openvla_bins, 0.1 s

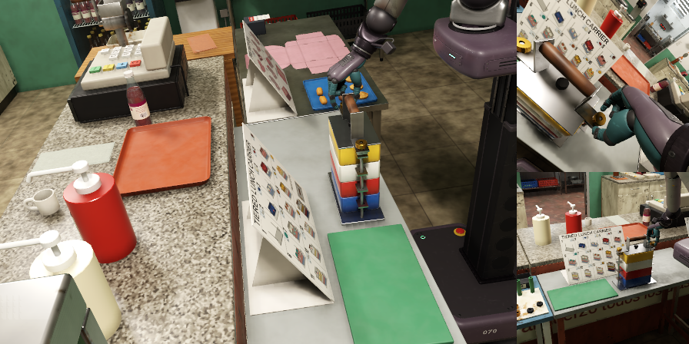R 238 -191 1325, 13 81 57, -96 24 -13, 21, tips 15 22 124, 16 72 125, 6 43 74, -10 40 66, -21 39 60. Base. Camera 872, -13 -82 -56

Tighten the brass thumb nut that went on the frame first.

129 128 128 126 118 121 55 128 128 128 128 128 128 128 128 128 128 128 128 128 128 128 128 128 128
